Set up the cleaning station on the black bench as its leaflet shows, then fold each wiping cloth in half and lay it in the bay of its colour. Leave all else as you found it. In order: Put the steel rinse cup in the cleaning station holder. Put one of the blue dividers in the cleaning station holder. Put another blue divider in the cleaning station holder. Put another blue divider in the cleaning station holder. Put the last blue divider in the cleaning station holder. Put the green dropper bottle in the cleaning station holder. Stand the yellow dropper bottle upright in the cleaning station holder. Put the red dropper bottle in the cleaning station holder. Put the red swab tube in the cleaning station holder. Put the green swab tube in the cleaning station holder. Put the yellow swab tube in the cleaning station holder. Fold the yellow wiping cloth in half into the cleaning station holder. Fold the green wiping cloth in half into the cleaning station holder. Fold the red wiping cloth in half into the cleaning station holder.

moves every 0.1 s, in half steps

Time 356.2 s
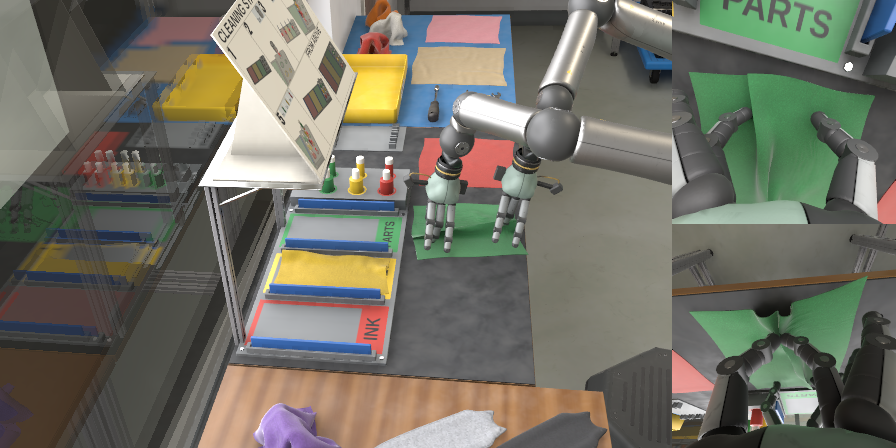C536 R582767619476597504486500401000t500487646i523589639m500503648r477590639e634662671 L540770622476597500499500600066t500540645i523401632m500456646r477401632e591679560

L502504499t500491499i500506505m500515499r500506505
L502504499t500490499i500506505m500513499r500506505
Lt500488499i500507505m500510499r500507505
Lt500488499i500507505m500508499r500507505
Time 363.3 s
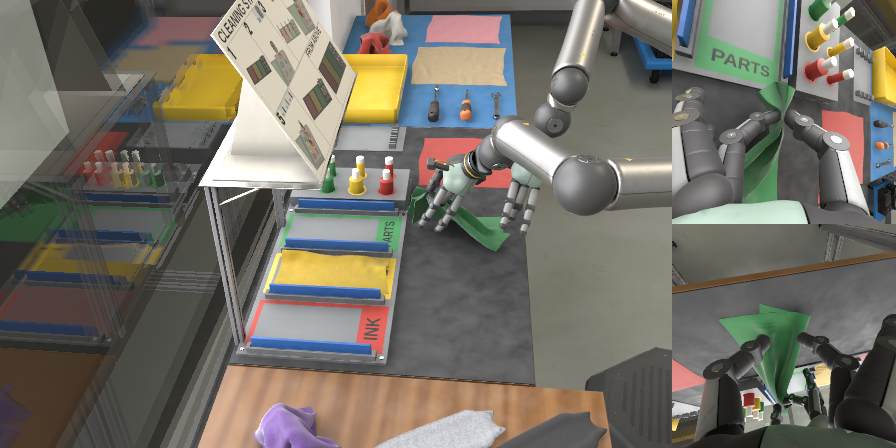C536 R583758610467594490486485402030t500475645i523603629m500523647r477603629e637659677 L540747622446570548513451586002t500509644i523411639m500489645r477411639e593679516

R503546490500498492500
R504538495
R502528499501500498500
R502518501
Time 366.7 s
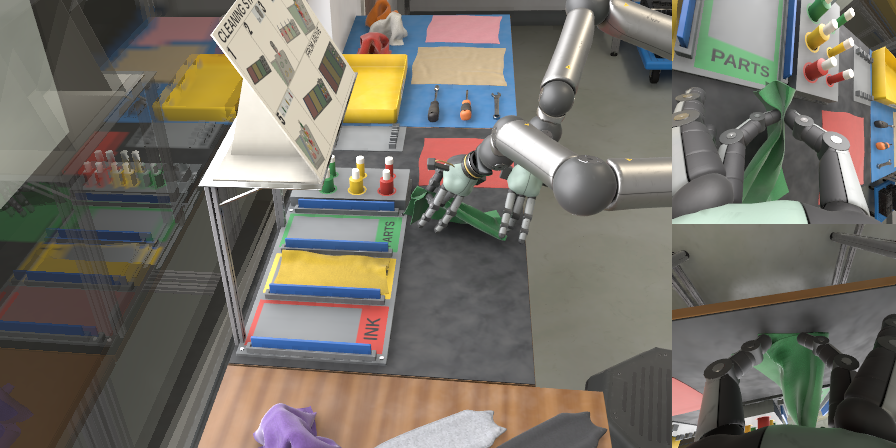C536 R586771622471595490486486402029t500476645i523602629m500523647r477603629e637667686 L540747622446569548513451586002t500509644i523411639m500489645r477411639e593679516

R503502505
Rt500493502
hold
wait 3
R501502502500502500500t500491501m500502500
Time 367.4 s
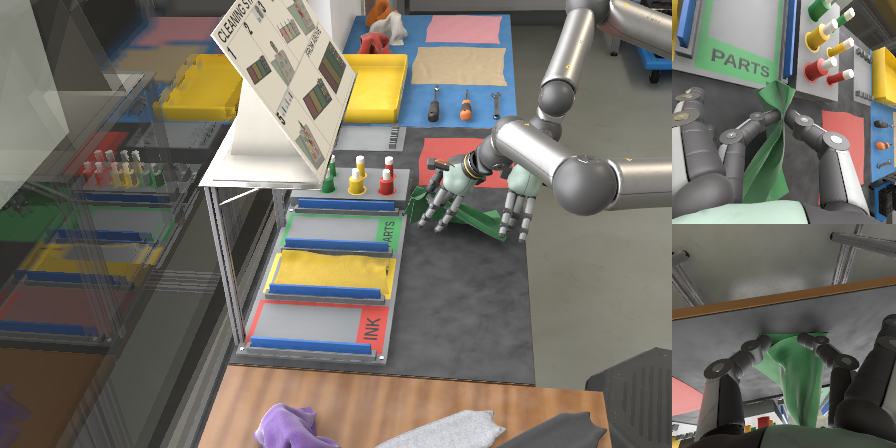C536 R586771622471595491486486402030t500475645i523602629m500523647r477603629e637667686 L540747622446569548513451586002t500509644i523411639m500489645r477411639e593679516

R500504500499512496500t500487501m500505500
R497504497500524494500t500483500m500508500
R495506496499530496500t500483500
R495506496499530498500t500484500
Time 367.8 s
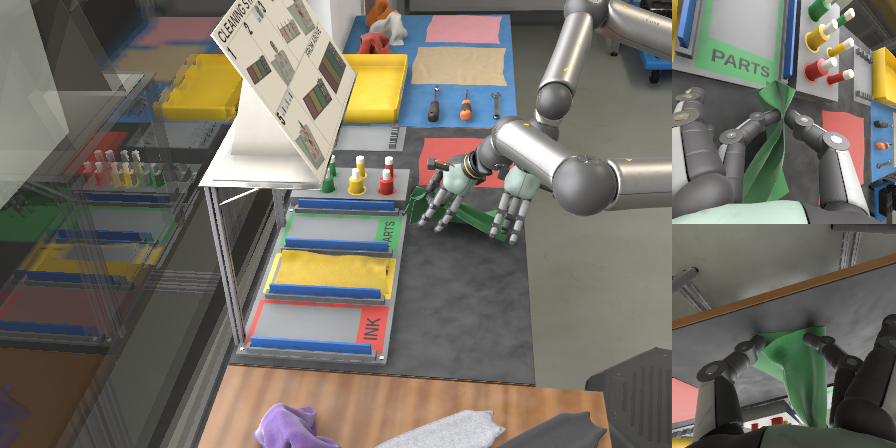C536 R584771620472596495468486406045t500468644i523602629m500531647r477603629e635668682 L540747622446569548513451586002t500509644i523411639m500489645r477411639e593679516

R496506499501530498500t500486500
R496506499505528497500
R498508499509520497500
R502508501512512493500t500500501m500495499r500499501
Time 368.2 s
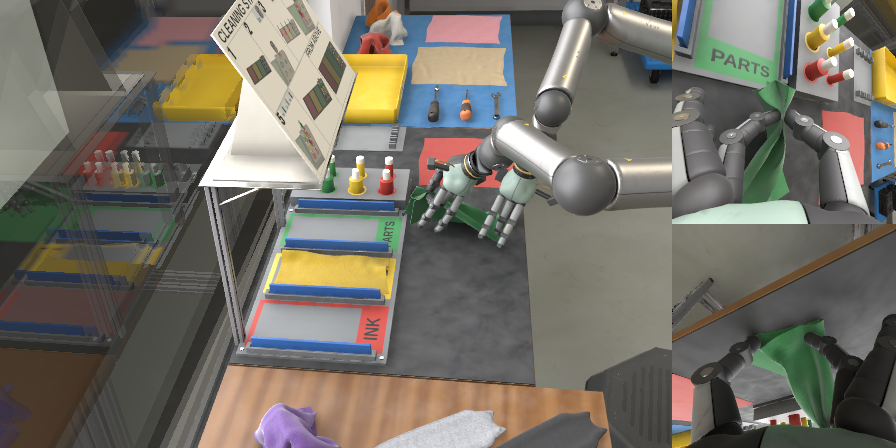C536 R582771620474596505453492412051t500463644i523602629m500531647r477603629e633669675 L540747622446569548513451586002t500509644i523411639m500489645r477411639e593679517

R504506501511506493500t500506500i500495504m500490498r500497503
R504504501510502495500t500509500i500494505m500487497r500493506
R504504501506502495500t500510499i500494505m500490498r500492506
Ri500494505m500495499r500493506
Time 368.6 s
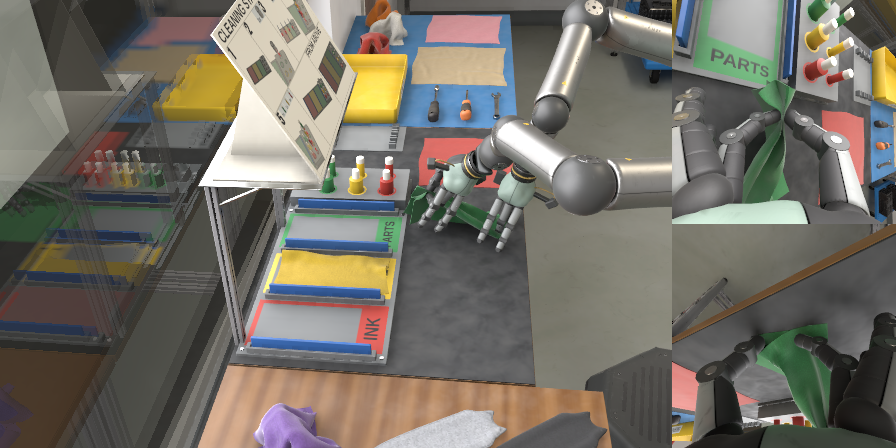C536 R582772621479597512451500413032t500469644i523597634m500519644r477595635e631669668 L540747623446569548513451586002t500509644i523411639m500489645r477411639e593679517

R502502499500500500500t500505500i500494505m500499501r500494505
Ri500493505m500501501r500494504
Ri500499501m500502501r500500499
Ri500503498m500502501r500505496
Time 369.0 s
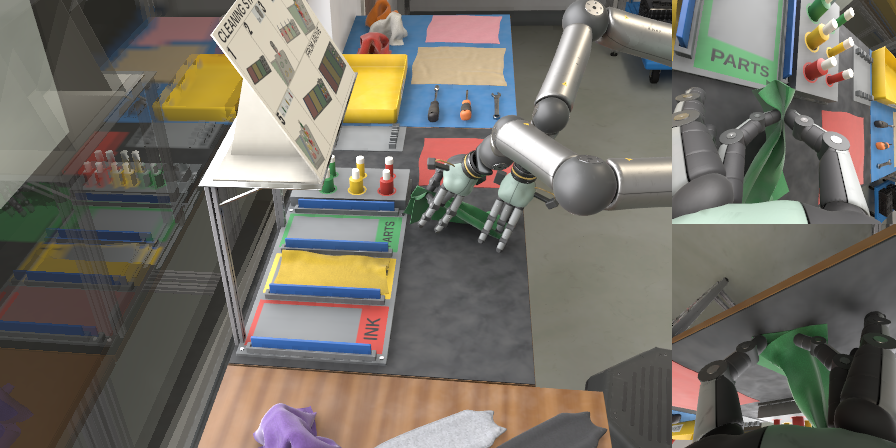C536 R582772620479597512451500413031t500470644i523592638m500519645r477588640e631669668 L540747622446569548513451586002t500509644i523411639m500489645r477411639e593679516

Rt500502500i500504497m500503501r500509493
Ri500505496r500509493
Ri500505496m500503501r500508494
R501504498t500501500r500507494
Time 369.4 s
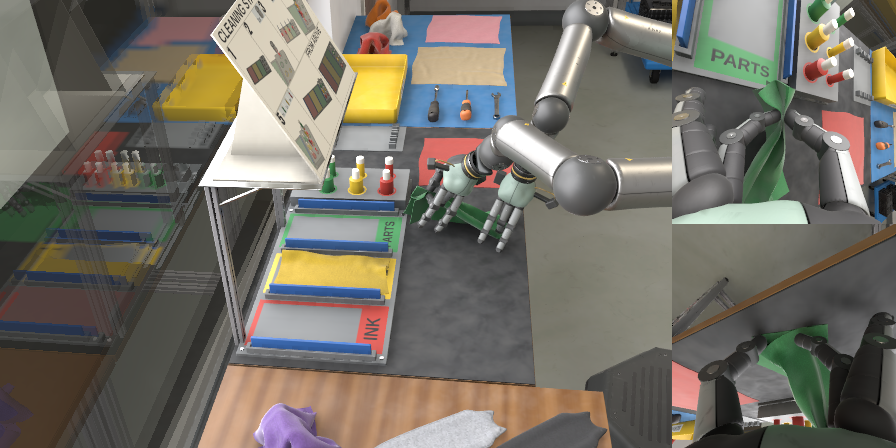C536 R582772620479597512451500413032t500470644i523597634m500520645r477596635e631669668 L540747622446569548513451586002t500509644i523411639m500489645r477411639e593679516

R501504498500500500500i500505496r500506495
hold
R501504498500500500500m500503501r500504496
Ri500501499
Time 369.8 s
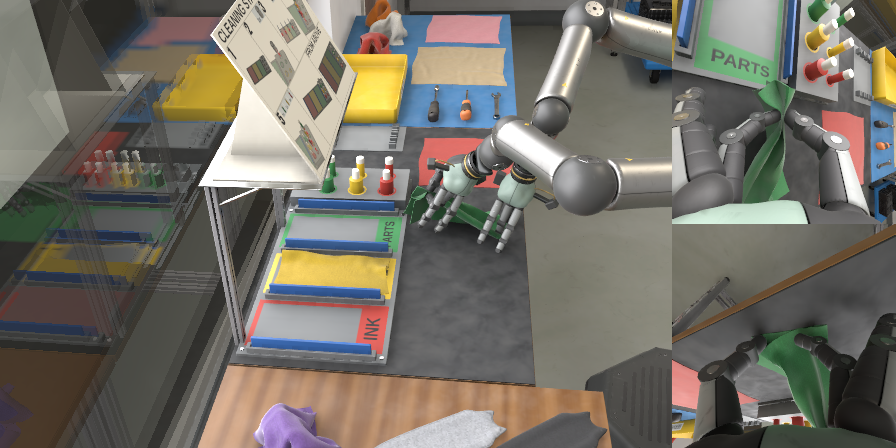C536 R582772620479597513451501413032t500470644i523600631m500520645r477597634e631669667 L540747622446569548513451586002t500509644i523411639m500489645r477411639e593679516

R502504499r500504497
Ri500501499
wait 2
Rm500505501
hold
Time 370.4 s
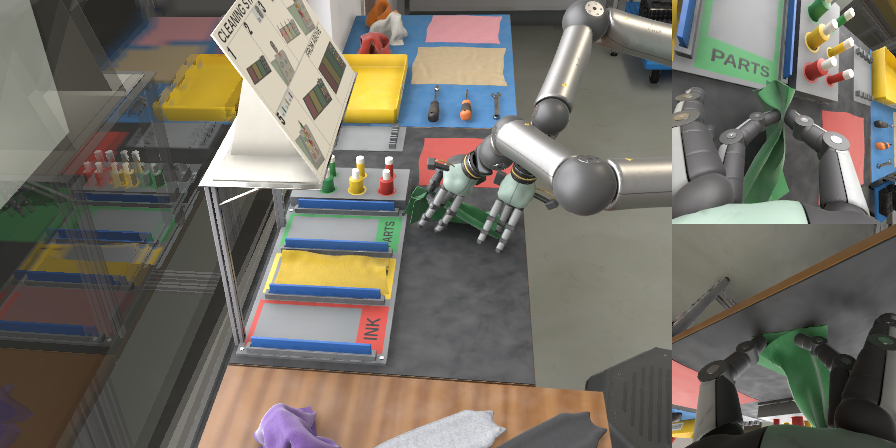C536 R582772620479597513451501413033t500470644i523599632m500520645r477600632e631669667 L540747622446569548513451586002t500509644i523411639m500489645r477411639e593679516

hold
Rm500505501
hold
Rm500505501
Rm500505501
hold
Rm500505501
Rm500505501
Rm500505501
Rm500505501
Rm500505501
Rm500505501
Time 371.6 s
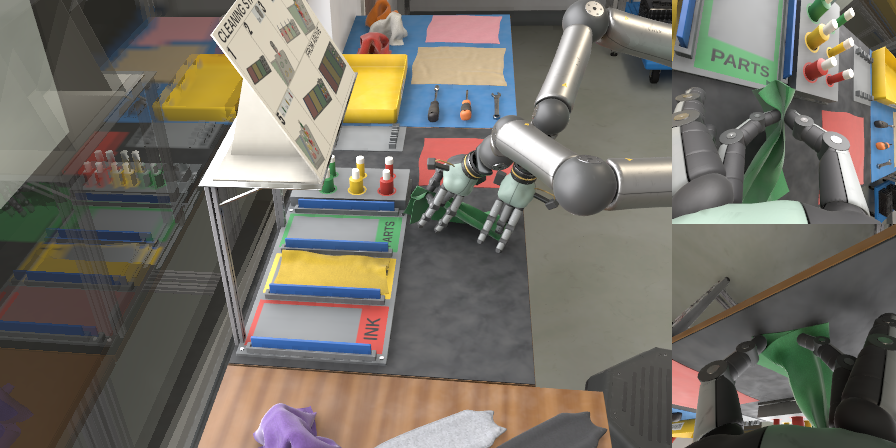C536 R582772620479597513451502413035t500470644i523599632m500523645r477600632e631669667 L540747622446569548513451586002t500509644i523411639m500489645r477411639e593679516

R502504499498500501500m500505501
Rm500505501
R502502499496500501500m500505501
Rm500505501
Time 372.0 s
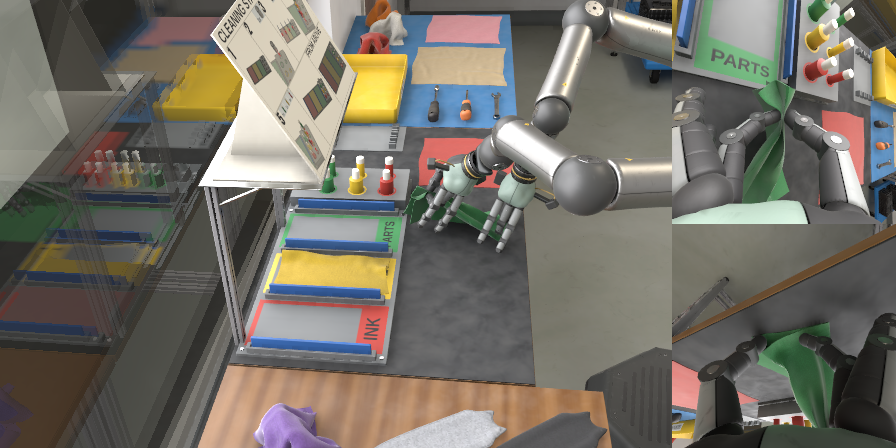C536 R582772620479597512451500413038t500470644i523599632m500526645r477600632e631669668 L540747622446569548513451586002t500509644i523411639m500489645r477411639e593679516

Rm500505501
Rm500505501
Rm500505501
Rm500505501
Rm500505501
Rm500505501
Rm500505501
R501504498498500501500m500505501
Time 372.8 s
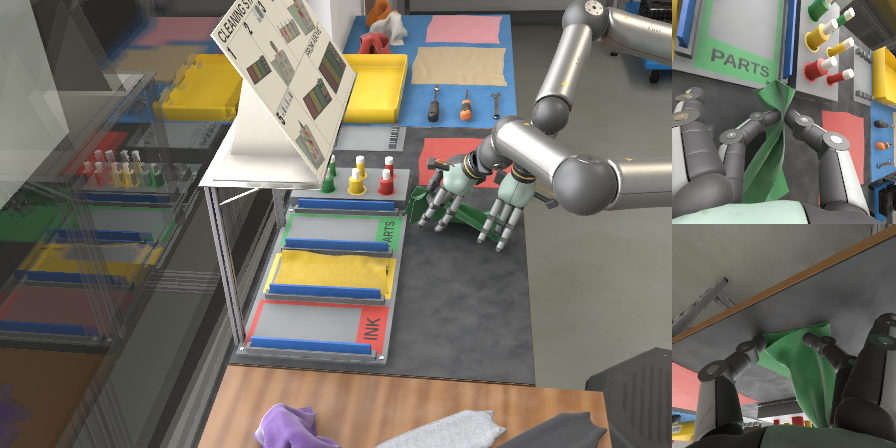C536 R582772620479597512451500413042t500470644i523599632m500530646r477600632e631669668 L540747622446569548513451586002t500509644i523411639m500489645r477411639e593679516

hold
Rm500506501
hold
R502504499
Rm500506501
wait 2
R502504499498500501500
